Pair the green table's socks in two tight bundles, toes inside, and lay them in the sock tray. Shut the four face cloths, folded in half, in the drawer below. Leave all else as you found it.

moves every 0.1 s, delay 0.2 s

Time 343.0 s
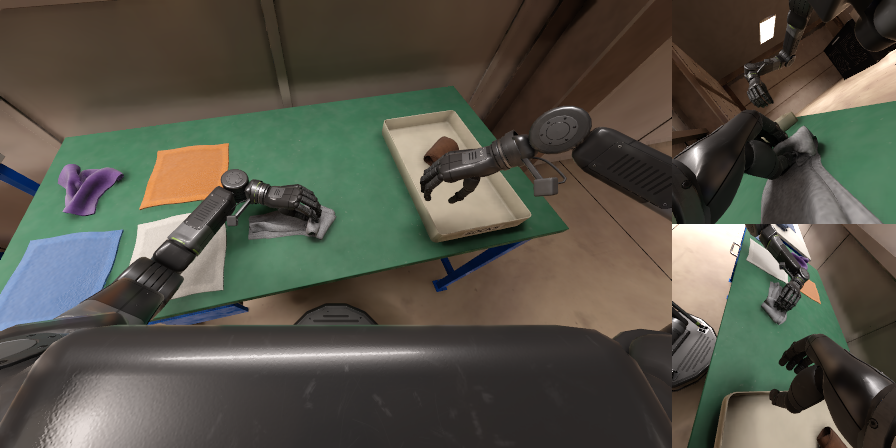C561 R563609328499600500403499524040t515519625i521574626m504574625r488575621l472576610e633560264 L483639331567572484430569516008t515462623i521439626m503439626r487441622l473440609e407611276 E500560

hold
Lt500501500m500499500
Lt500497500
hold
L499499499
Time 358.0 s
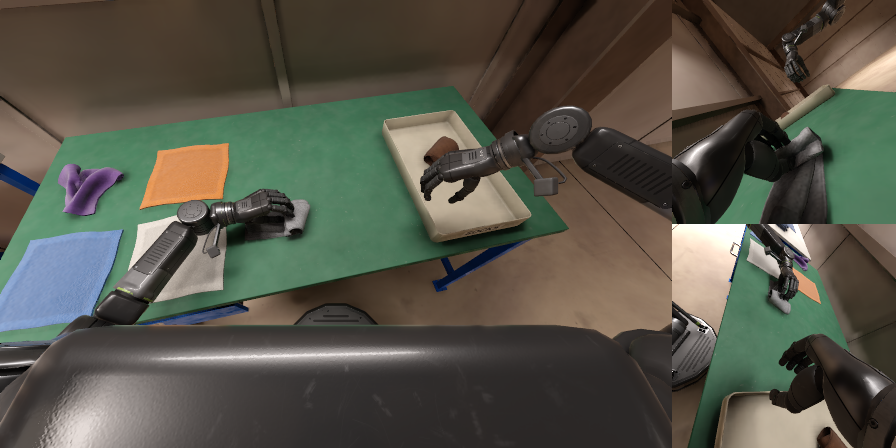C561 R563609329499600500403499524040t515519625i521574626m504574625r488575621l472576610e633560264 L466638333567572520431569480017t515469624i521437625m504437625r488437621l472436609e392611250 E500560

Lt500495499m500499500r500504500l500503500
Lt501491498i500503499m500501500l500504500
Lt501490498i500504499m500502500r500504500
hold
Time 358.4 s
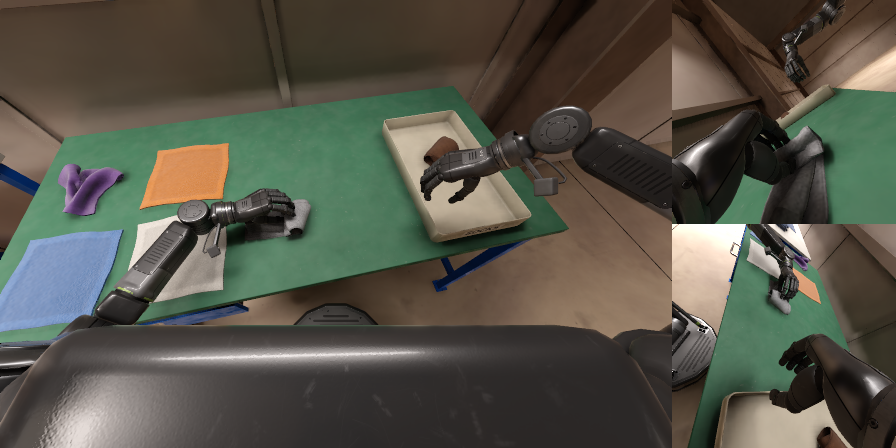C561 R563609329499600500403499524040t515519625i521574626m504574625r488575621l472576610e633560264 L466638333567572520431569480019t515469624i521436626m504435625r488438622l472435609e393611250 E500560

L498497499t500494498i499503499m500502499l500501500e495496499
L495494498t500497499r500501500l500502500
L490490497t500499500i500501500m500501500
L488488496t500501501r500501500
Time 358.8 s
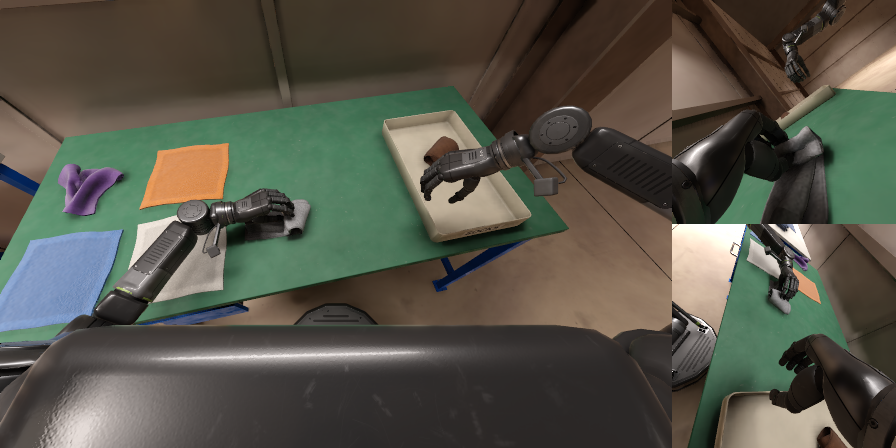C561 R563609329499600500403499524040t515519625i521574626m504574625r488575621l472576610e633560264 L465637333567572520431569480007t516461622i521439625m504438624r488440622l472438609e392611250 E500560

L489486497499500503500t500505502i500497501m500497501r500497500l500497501
L493486498498501506500t500514502i500490501m500490501r500490501l499488501
L496487499497502510500t500521501i500484500m500485500r500486500l500483500
L498487499497503513500t500518500i500486500m500487500r500484500l501486500
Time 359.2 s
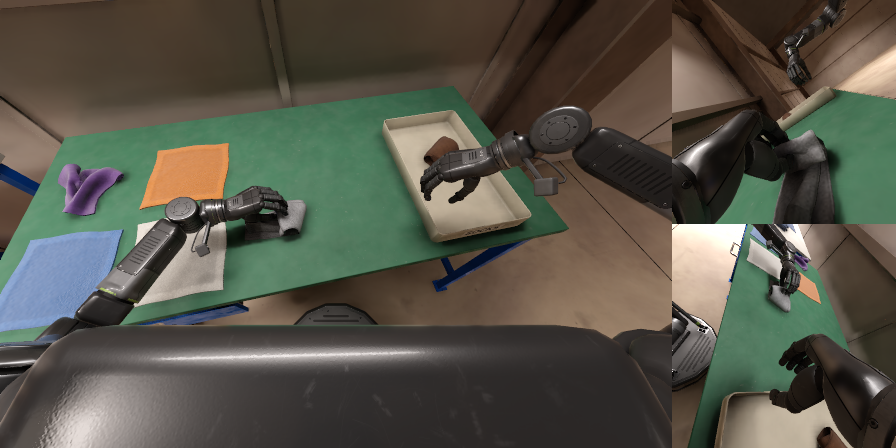C561 R563609329499600500403499524040t515519625i521574626m504574625r488575621l472576610e633560264 L461633332565574520429568479013t515465624i521437625m504436625r488439622l472437610e388608249 E500560

L499487500497503514500l501490499
L500487500496503514500r500493500
L500488500496503514500m500499500
L500488500496503514500t500501500r500499500
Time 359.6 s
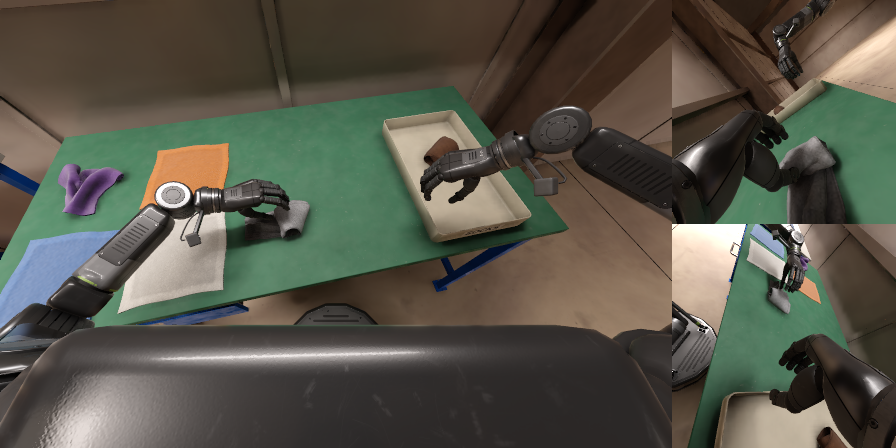C561 R563609329499600500403499524040t515519625i521574626m504574625r488575621l472576610e633560264 L460629332553584514419554480048t515484624i521421626m504421625r488422622l472420610e382600253 E500560

L500489500497503514500
L501490500496503514500
L501492501497503512500
L501494501498502510500
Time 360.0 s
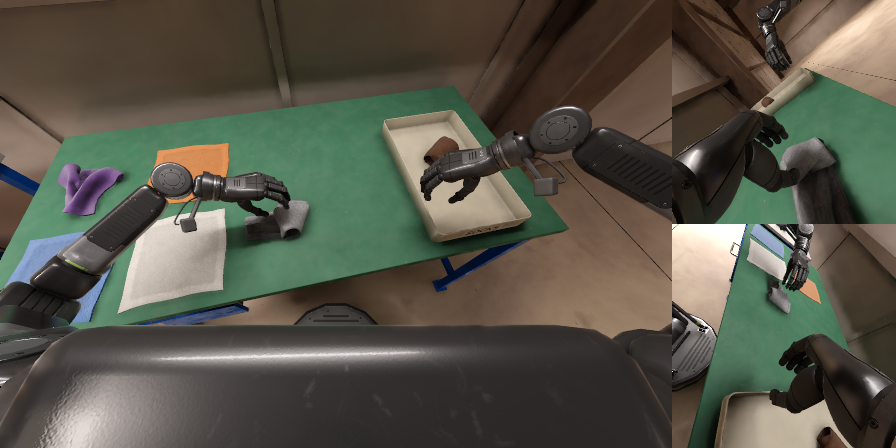C561 R563609329499600500403499524040t515519625i521574626m504574625r488575621l472576610e633560264 L460625331536593508409537481049t515485624i521421626m504421625r488420622l472418609e379594260 E500560

L500496500499501506500
hold
hold
hold
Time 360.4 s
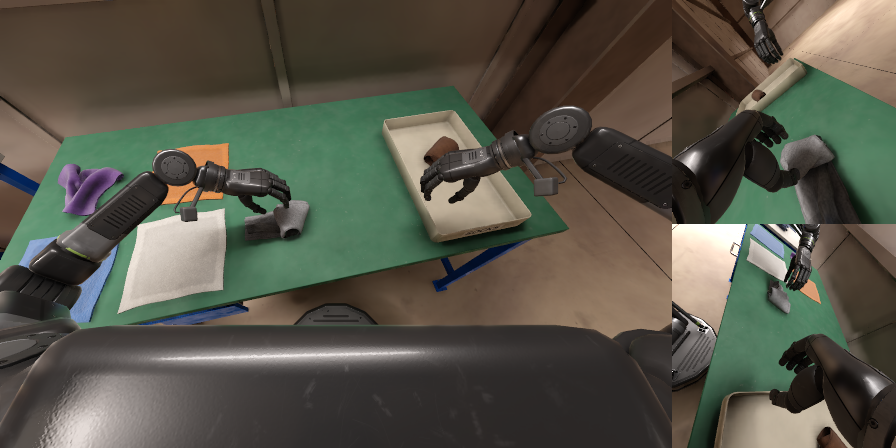C561 R563609328499600500403499524040t515519625i521574626m504574625r488575621l472576610e633560264 L460623332525597505405526482049t515486624i521421626m504421625r488420622l472418609e379591266 E500560

hold
L505500501500502503500t500501500i500498500m500498500r500499500l500499500
L510500503499504506500t500503500i500497500m500497500r500497500l500497500
L517500506499506511500
L520501508499508515500
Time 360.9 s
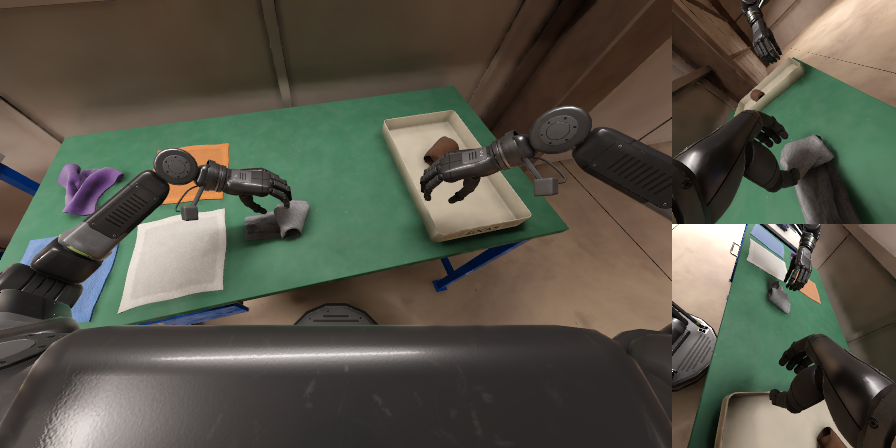C561 R563609329499600500403499524040t515519625i521574626m504574625r488575621l472576610e633560264 L461624332523597505404524483051t515486624i521420626m504420625r488420622l472418609e380591266 E500560

L522503507499509517500
L521504506499509517500
L519505504499509517500
L517507503499508516500
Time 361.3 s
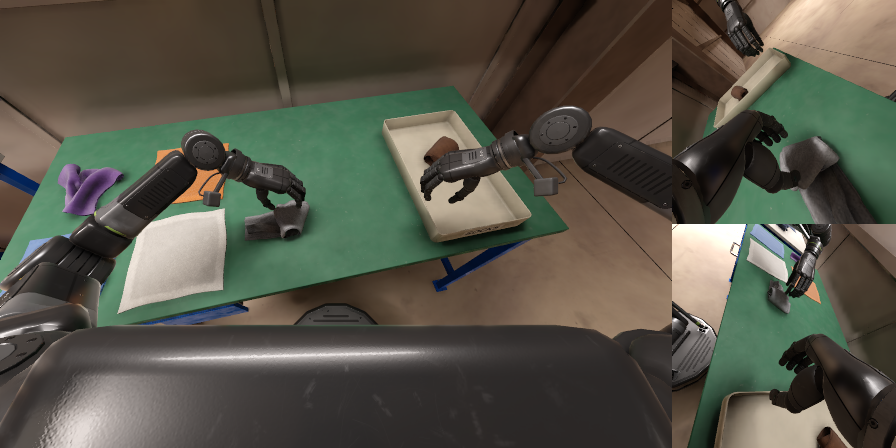C561 R563609328499600500403499524040t515519625i521574626m504574625r488575621l472576610e633560264 L467625334505600501400505493055t515488624i521418626m504418625r488417622l472415609e387592279 E500560

L515512502499506515500
L512518501500504513500
L509525499500502510500
L506529498500501507500
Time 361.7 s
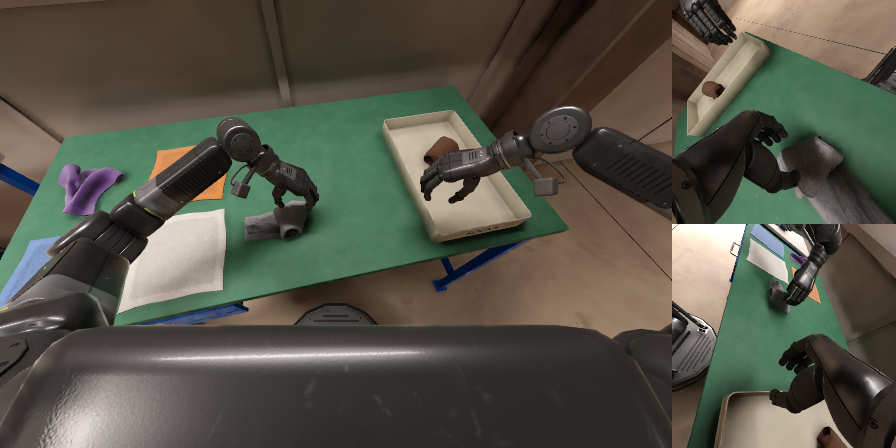C561 R563609328499600500403499524040t515519625i521574626m504574625r488575621l472576610e633560264 L473629335484599500401484503055t515488624i521418626m504418625r488417622l472415609e397591290 E500560

L502526498
L499519499
L497510500
L498504500
